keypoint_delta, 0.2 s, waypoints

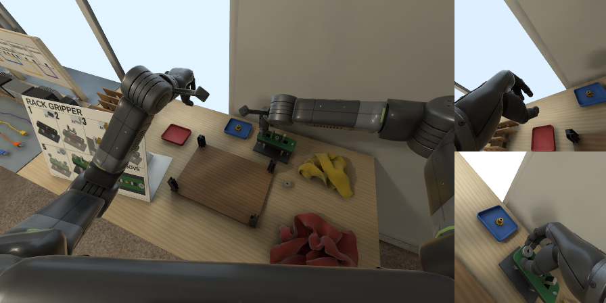R 140 523 457, 0 100 0, 8 1 100, 26, tips 16 26 124, 24 67 125, 7 67 125, -10 40 59, -22 40 54. L -111 366 456, 8 93 35, -14 36 -92, 13, tips 15 -27 124, 15 -66 125, 6 -44 74, -10 -40 66, -21 -39 60. Base. Head 2 55. Camera 623, 0 83 56, 100 0 0

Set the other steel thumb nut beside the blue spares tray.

R498500500478501506526500499t500500500i500502500m500500500r500500502l500500500 L499500501501500499501500499t500500500i500499500m500500499l500500500 B500500500
